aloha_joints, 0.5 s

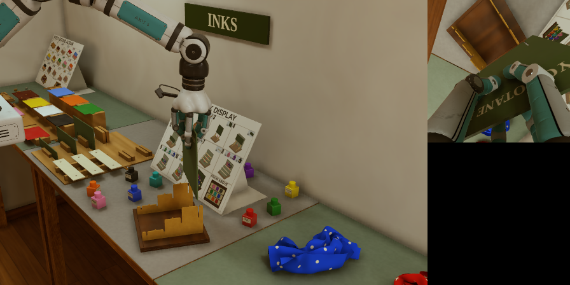R joints 40 39 80 0 65 -20, 526 -392 1123, -6 4 -100, 94 -35 -7, 2, tips 0 -9 147, 24 -9 149, 7 7 146, -5 6 146, -23 -9 149. Torso joints 823. Base. Camera -112 -1412 1617, 53 75 -38, 82 -57 0
[0.699, 0.686, 1.396, -0.004, 1.130, -0.341, 0.01, 0.000, -0.009, 0.147, 0.024, -0.009, 0.149, 0.007, 0.007, 0.146, -0.005, 0.006, 0.146, -0.023, -0.009, 0.149, 0.823, 0.000, 0.000, 0.000]

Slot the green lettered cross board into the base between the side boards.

[0.712, 0.724, 1.363, -0.008, 1.121, -0.351, 0.00, 0.000, -0.006, 0.145, 0.024, -0.006, 0.149, 0.001, 0.002, 0.143, 0.003, -0.003, 0.138, -0.025, -0.006, 0.149, 0.823, 0.000, 0.000, 0.000]
